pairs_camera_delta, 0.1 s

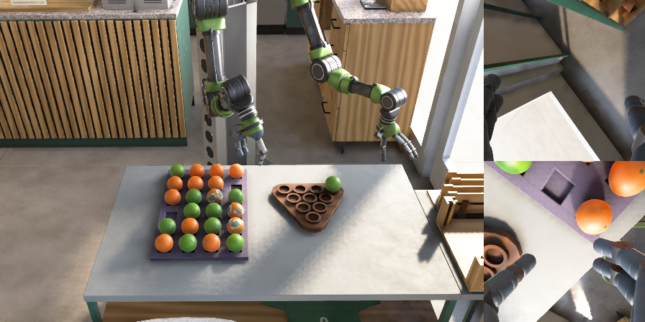R 32 -16 1578, 2 81 59, -67 -42 61, 61, tips 0 -40 145, 12 39 147, -12 38 146. L 609 -18 1848, 36 92 12, -50 8 86, 126, tips 0 75 145, 12 -74 147, -12 -74 147. Camera 1781, -1 -81 -59

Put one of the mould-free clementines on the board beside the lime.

R: position x=-45 y=+3 z=+18 rotation rx=+0.1 ry=+2.7 rz=+2.6 grip=+1 thumb thumb_x=+0 thumb_y=+0 thumb_z=+0 index index_x=+0 index_y=+0 index_z=+0 middle middle_x=+0 middle_y=+0 middle_z=+0 | L: position x=+0 y=+0 z=+0 rotation rx=+0.1 ry=+0.0 rz=+0.0
